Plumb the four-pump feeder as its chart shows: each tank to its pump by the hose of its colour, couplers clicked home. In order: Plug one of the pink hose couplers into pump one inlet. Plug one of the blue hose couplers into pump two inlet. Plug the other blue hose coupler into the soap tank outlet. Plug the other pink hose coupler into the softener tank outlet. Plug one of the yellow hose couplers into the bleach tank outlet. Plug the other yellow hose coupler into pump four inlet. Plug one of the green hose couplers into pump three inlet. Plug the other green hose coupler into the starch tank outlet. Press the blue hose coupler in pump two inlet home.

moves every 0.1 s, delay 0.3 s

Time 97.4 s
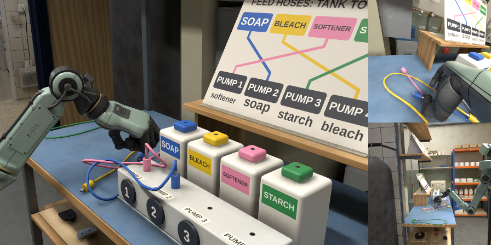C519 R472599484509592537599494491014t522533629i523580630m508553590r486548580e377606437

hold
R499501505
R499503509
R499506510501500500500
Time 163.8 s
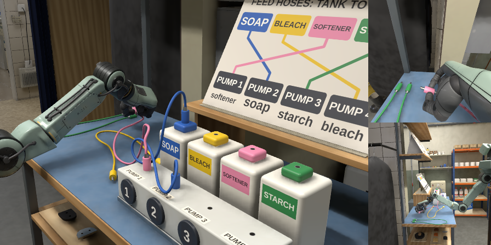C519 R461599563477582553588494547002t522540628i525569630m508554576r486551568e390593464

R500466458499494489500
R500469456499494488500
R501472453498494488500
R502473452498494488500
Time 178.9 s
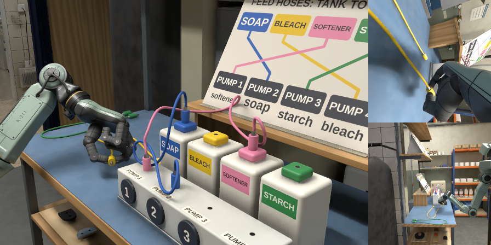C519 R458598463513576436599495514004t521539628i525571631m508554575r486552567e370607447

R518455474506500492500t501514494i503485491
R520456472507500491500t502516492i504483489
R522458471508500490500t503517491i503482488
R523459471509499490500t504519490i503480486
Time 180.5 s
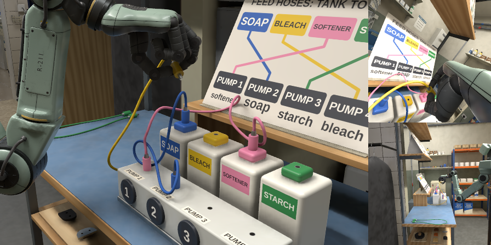C519 R501537427543590510590458491003t518540627i524570631m508554575r486552568e420579421

R519516506526503507500
R517522508526504508500
R516531510525504508500
R514538510523504508500
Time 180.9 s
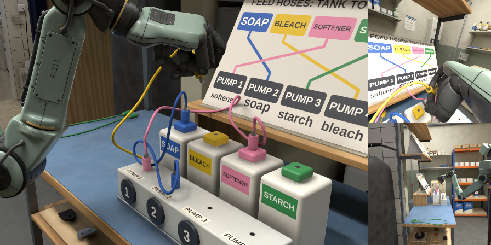C519 R509537428536584540593471477003t518540627i524570631m508554575r486552568e421577413

R510540508518504506500
R505537506512503504500
R502528504506502502500
R500518502502501500500t504518491i504479485
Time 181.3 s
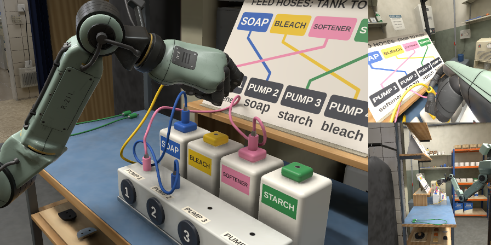C519 R517549433530565570593496465003t517540627i524570631m508554575r486552568e416582411

R500509501
R500504501t504516493i504481487
Rt505517493i502480486
Rt506513496i502483489r500500499
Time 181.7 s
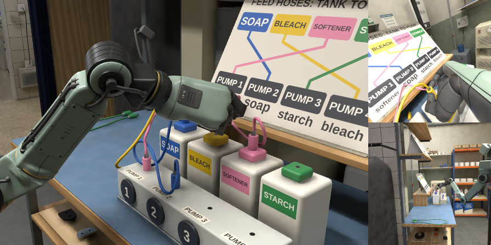C519 R518560435530557576592503462002t517541627i525570631m508554575r486552568e410588412

Rt506509498i503487491m500501498r500500498
Rt505505500i500491494
Ri499492494m500501500
Rt505506499m500500501r500500501
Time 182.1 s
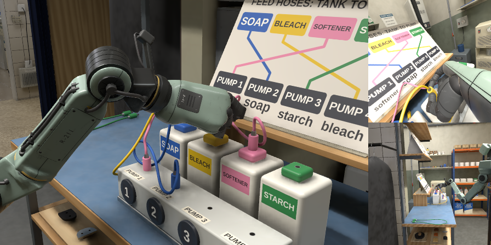C519 R518561435530557576592503462001t515542626i526570630m508554575r486552568e409588412

hold
hold
hold
hold
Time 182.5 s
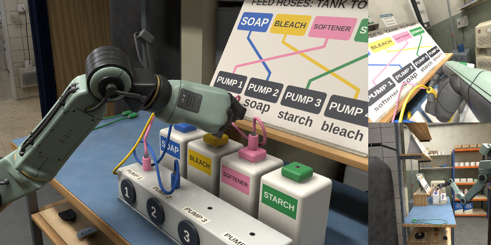C519 R518561435530557576592503462004t516540627i525570630m508555574r486552566e409588412

hold
hold
hold
hold
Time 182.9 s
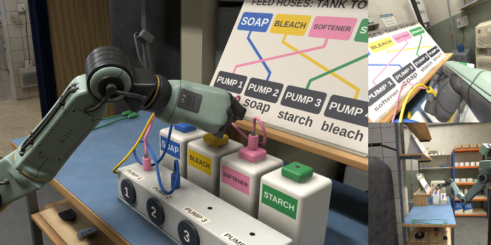C519 R518561435530557576592503462004t518539628i525570630m508555575r486552567e409588412

hold
hold
hold
hold
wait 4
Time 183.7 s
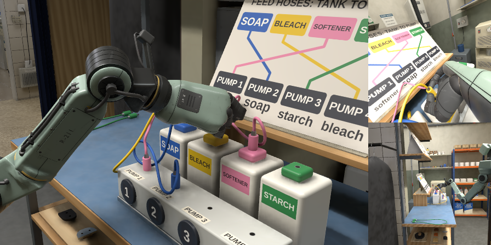C519 R518561435530557576592503462004t518539628i525570630m508555575r486552567e409588412

hold
Rt502508497m500500501
hold
hold
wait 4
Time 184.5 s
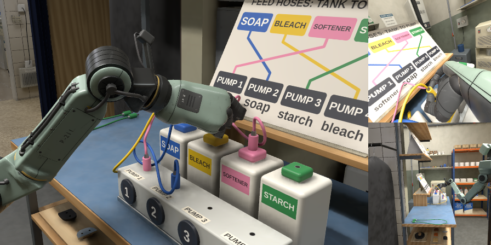C519 R518561435530557576592503462004t518539628i525570630m508555576r486552567e409588412

hold
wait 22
R500501500505500502500
R501503500509500503500
R501504500511500503500
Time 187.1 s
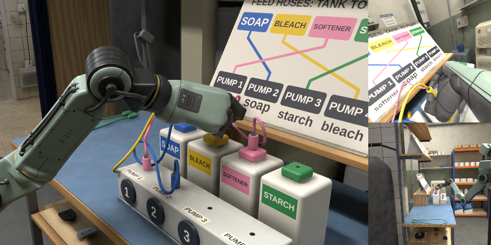C519 R518561435530557576592503462004t518539628i525570630m508555576r486552567e409588412

R500503499510500503500
R500504499506500502500
R500505500
R500506501
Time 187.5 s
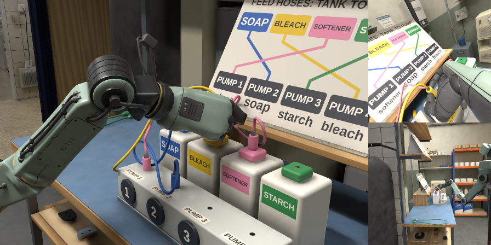C519 R519562435528548583592511463004t518539628i525570630m508555576r486552567e408589411

R500507501
R499507500500500499500
R499507499t501509496i502490494
R500508499499500499500t501512495i502488493
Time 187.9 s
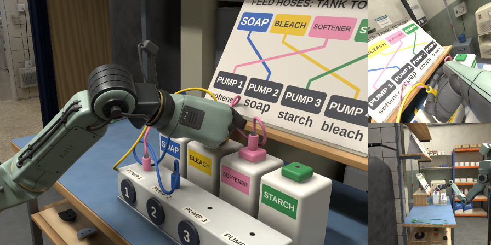C519 R519564435527546585592513463004t518539628i525570630m508555576r486552567e407590411

R500509500499500498500t502514495i503486492
R500508500499500498500t502516493i503484490
R500508500t502518492i502483489
R501507500500500500500t502519491i501482489
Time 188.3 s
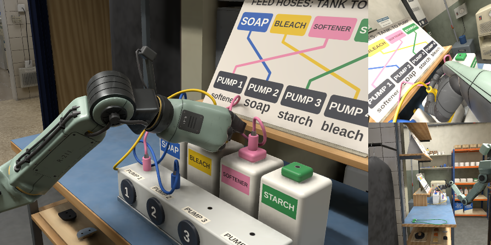C519 R518566435528545585592511463004t518539627i525570630m508555576r486552567e405591411

R501508499500500500500i502481488
hold
Ri504480486
hold
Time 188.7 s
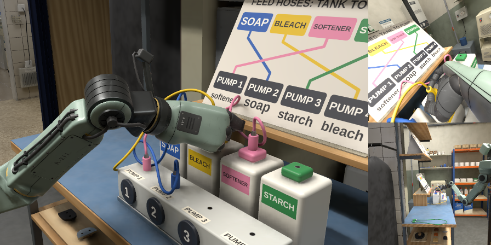C519 R518566435529545584593508463003t518540627i525570630m508555576r486552567e404592411

R501506499
R500503499
R500501499
R500500499500500500500t503514494i503485490
Rt501505498i501494497
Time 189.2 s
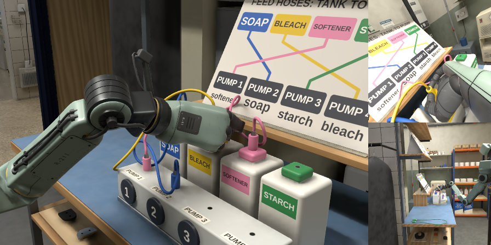C519 R518566435529545584593508463003t518540627i525570630m508555576r486552567e404592411

R500500500t500499500i499500500
Ri499501500
Rt500499500i500501500
Rt500499500i500501500
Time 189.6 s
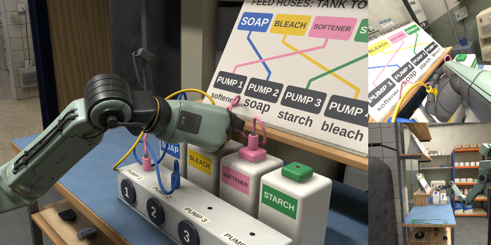C519 R518566435529545584593508463003t518540627i526570630m508555576r486552567e404592411

Rt500497500i500503499
Rt501494500i499507499m500499504r500498504
Rt503494501m500499507r500498506
Rt504498501m500500507r500499506
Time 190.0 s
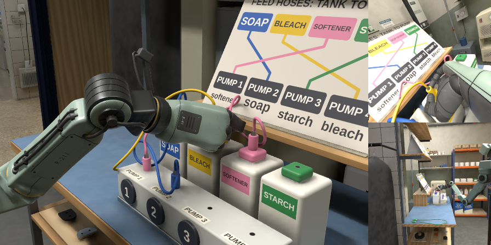C519 R518566435529545584593508463006t518538627i525572631m508555576r486552567e404592411

R500499500t503501501i499501501m500500507r500499507
R499494500499500497500t502502501m500499506r500499506
R499488500498500495500m500499505r500498505
R499487500498500495500i500499500m500499503r500499503
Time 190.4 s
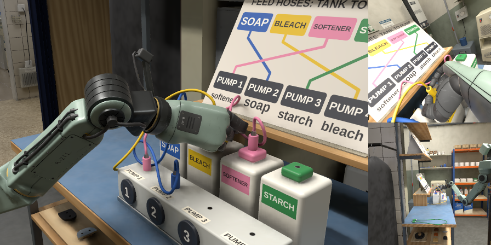C519 R518566435529545584593508463015t521533628i524579630m508554583r486550573e404592411

R499490500499499496500m500500502
R499495500
R500498500
hold
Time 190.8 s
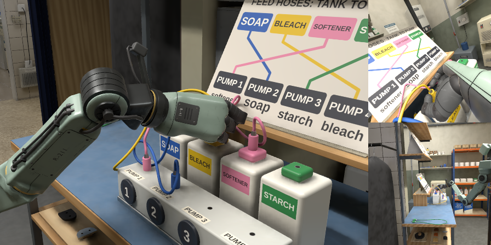C519 R518562435532546583593502463013t522534629i523579631m508553588r486548579e404592411

Rt500501500i500498500
Rt500504500i501495500
hold
Rt500504500i501495500
Ri500495500
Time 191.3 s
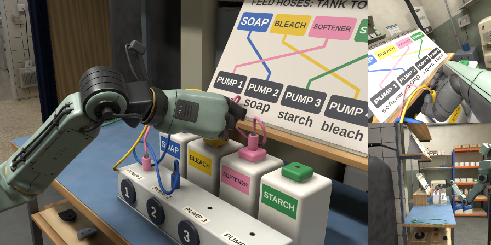C519 R518561435532545583593500464012t522534629i523578631m508553589r486549580e404592411

Rt500502500i500495500
Rt500502500
Rt500503500
Rt500504500
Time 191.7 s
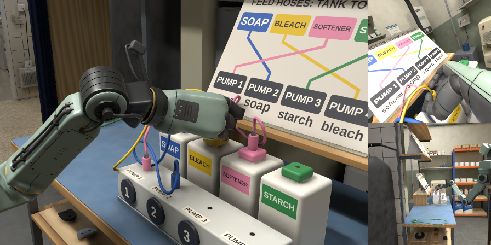C519 R518561435532545583593500464004t522539629i524571631m508553589r486549580e404592411

Rt500501499i500498499
Rt500505497i501494497m500500498r500500498
R501502500t500502500i500500501m499500500r500500501
R502504500t500502499i500498499r500500499
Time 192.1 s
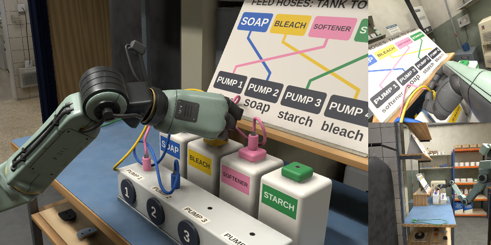C519 R518561435532545583593500464000t522542629i524568631m508553589r486549580e404592411

R502507500499500499500t500504499i500497499m500500496r500500497
R502509500499501498500i501496498m500500496
R501511500499500498500m500500496r500500496
R501513500499500498500t499504499m500500496r500500497
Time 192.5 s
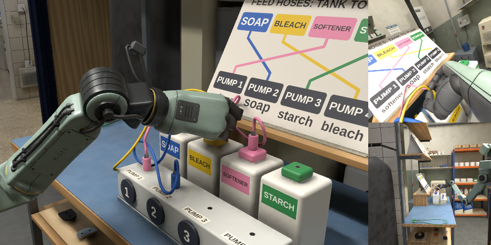C519 R518561435532545583593500464000t523544628i525567630m508553589r486548579e404592411

R501514500499500498500r500500497
R501515500499500499500m500500496r500501497
R502514500i500496498m500500496r500501497
R501514500499500500500r500501497
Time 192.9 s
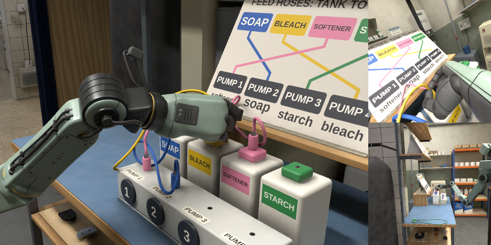C519 R518562435535545582593495464000t525544628i525567630m508553584r486549574e403593412

Rt498504498i500495498m500500497r500501497
Rt498505498i501494498m500501497r500501497
Rt498506498i501493497r500501498
R501514500t498507498i501492497r500501499
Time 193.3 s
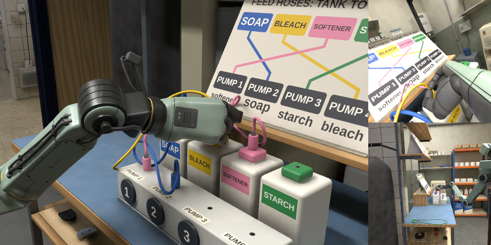C519 R518563435536545582593492464000t525545627i525567630m508553579r486550571e401594412

hold
R501510500
R500506500500500501500
R500503500
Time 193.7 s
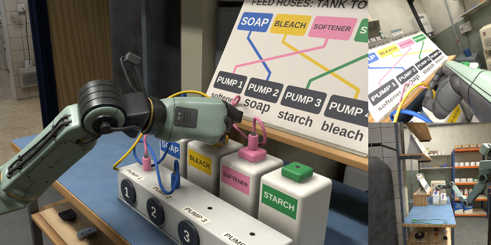C519 R518563435536545582593491464000t525545627i525567629m508554576r486551568e401594412

R500501500t498505498i501493497
R500501500t498501499i500498498m500499503r500499502
Rt498494502i499506500m500500507r500497507
Rt498489501i499511500m500497510r500498508
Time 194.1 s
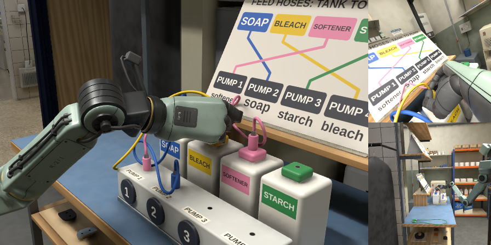C519 R518563435536545582593492464000t525545628i525567630m508554576r486551568e401594412

Rt498488502i498512501m500499506r500499507
Rt498490501i499507501m500500503r500500506
Rt500497500m500501505
hold
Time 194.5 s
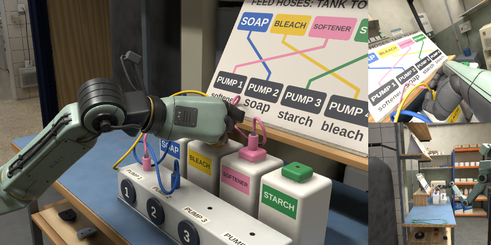C519 R518563435536545582593492464006t523538629i524575630m508552584r486549575e401594412

R499500499
R498500495
R495499489
R491496480
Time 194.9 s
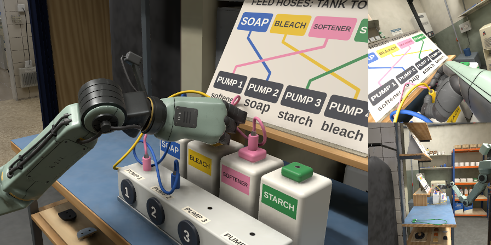C519 R518563435536545582593492464014t522533629i523580631m508552589r486549579e401594412

R488492473t500502500i500498500
R488490475t500502499i500498499
R488488481498500499500t500507497i501493497m500500497r500500498
R482480485491500498500t500502500i500498500m500501500r500499500
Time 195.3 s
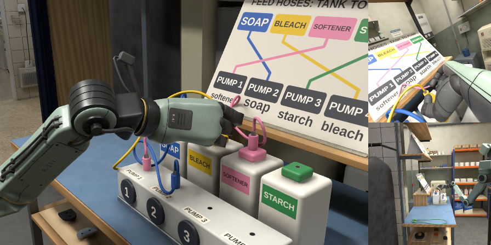C519 R515562429536545582593492464014t522533629i523580631m508552590r486549580e400595410

R475472487483500497500t500503499i500496499m500500499r500500499
R473472497478502497500t500497501i500502501m500500502r500500501
R474477509476503497500t500498501m500500501
R477483519475504497500
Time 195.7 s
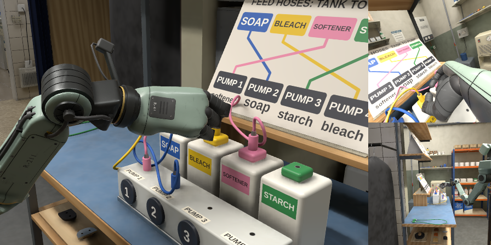C519 R508555420537552577592487464007t522537628i524575630m508553589r486548579e400594405

R479488524474505497500
R480492526475506499500
R481496527477506500500
R483499527478506501500
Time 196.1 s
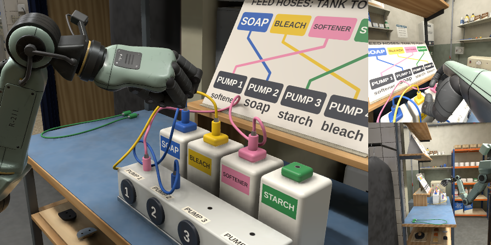C519 R497547423545573551589469467010t522536629i524577630m508553590r486548579e404592408

R485502527479507502500
R486504527480508503500
R486507527480508503500
R485509527480507504500
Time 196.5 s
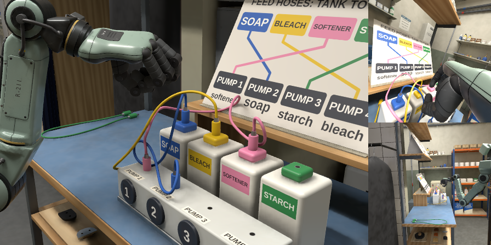C519 R489546433548585519586458470010t522536629i524577630m508553590r486548579e406592424

R485512528480508505500
R485515529479508506500
R484518531477508507500
R483522532476509508500
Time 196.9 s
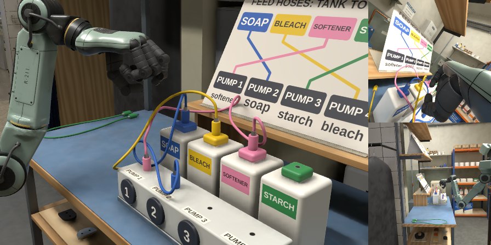C519 R483549443544589488585454473010t522536629i524577630m508553590r486548579e403592442

R483526532476509508500
R483531531476508508500
R483538529476507509500
R483544525477506508500
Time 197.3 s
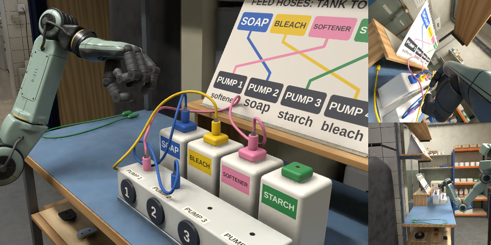C519 R475557455531583453586455477010t522536629i524577630m508553590r486548579e393594457

R484549517480505507500
R487550507485503505500
R492543495493501503500
R497532487
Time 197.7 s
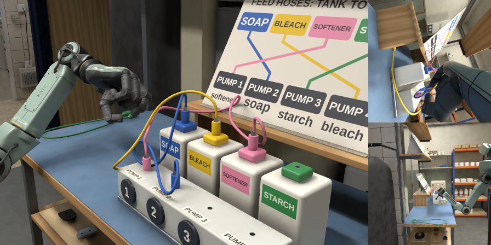C519 R468571464517566427589458483010t522536629i524577630m508553590r486548579e382598462

R500520486
R501511490
R500504495500500500500
hold
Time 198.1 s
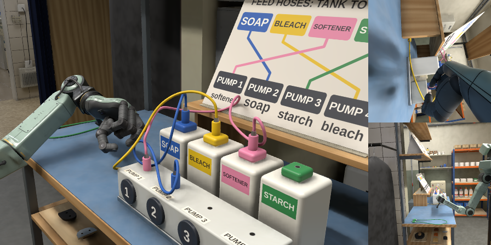C519 R464591462512555418591460486010t522536629i524577630m508553590r486548579e374603456

R500500500
hold
R501500499501501497500
R501502496504503487500
R502503493506504478500
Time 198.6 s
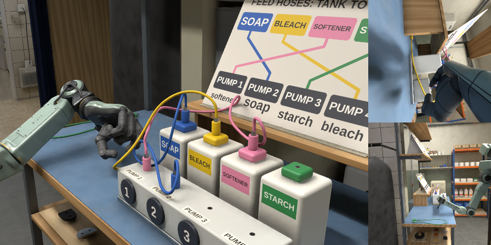C519 R464592460512555418591460486010t522536629i524577630m508553590r486548579e372604453

R502503492506504475500
R503506490506504477500
R505510487504502485500
R507512484502501492500
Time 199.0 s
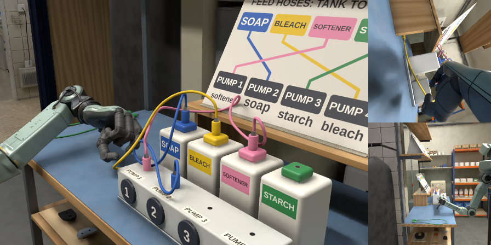C519 R465593459519557420581445480010t522535629i524577630m508553590r486548579e370606451

R507510484
R505509487
R503506492
R501504495t500503500i500498501
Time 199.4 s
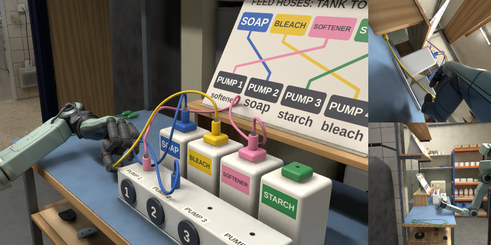C519 R467596454530556423565429474010t522535629i524577630m508553590r486548579e367608446

Rt500505500i500496501
R500500499i500495500
Ri501494500
Ri501494500
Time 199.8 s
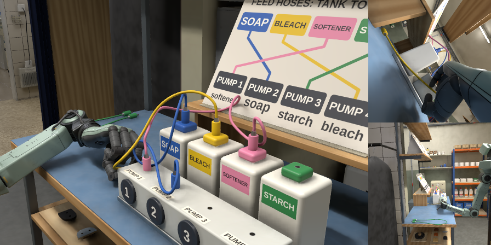C519 R469600449530556423564428473010t522536629i524577630m508553590r486548579e366608444

Rt500501500i501495500
Rt499503500i500494500
Rt499504500i500494500
Rt500505499i501495499
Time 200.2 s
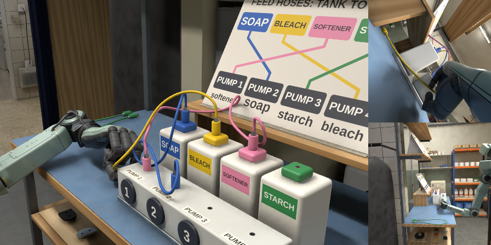C519 R469600449530556423564428473002t523541629i525570631m508553590r486548579e366608444

Rt500505499i501494498
Rt500506499i500497499
Rt501506496i501493496m500500499r500500499
Rt502515491i503485490m500500496r500500497
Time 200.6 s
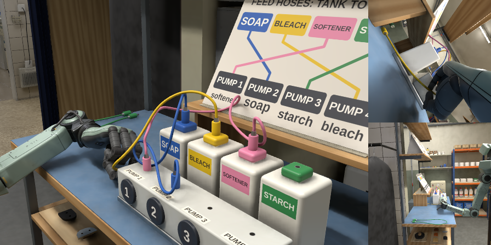C519 R469600449530556423564428473000t522543630i525564632m508553590r486548579e366608444

Rt503523486i505478484r500500496
Rt503523486i505478485m500500496
Rm500500496r500500497
Rm500500496r500500497
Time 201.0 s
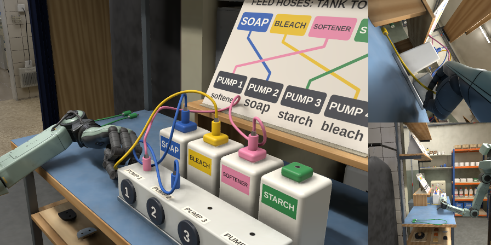C519 R469600449530556423564428473000t523544629i525563631m508553588r486549578e366608444

Rt503522487m500500496r500500497
Rm500500496r500501497
Rm500500496r500501497
R498498501m500500497r500501497
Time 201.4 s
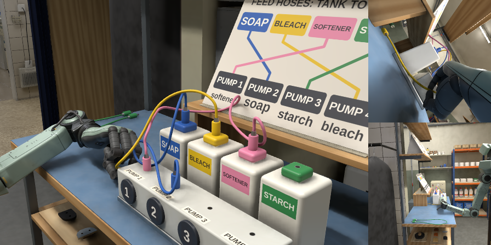C519 R469600449530556423564428473000t523545628i525563630m508553583r486549574e366608444

R494496502499500501500m500501497r500501497
R489492503499499503500
R485488503498499504500r500501498
R481483503498498505500r500502499
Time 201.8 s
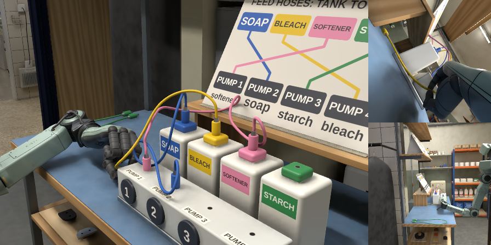C519 R469600449530556423564428473000t523545628i525563630m508553578r486550570e366608444

R479479504498498507500
R480475502497498508500
R483473500497497508500
R486472499497497509500
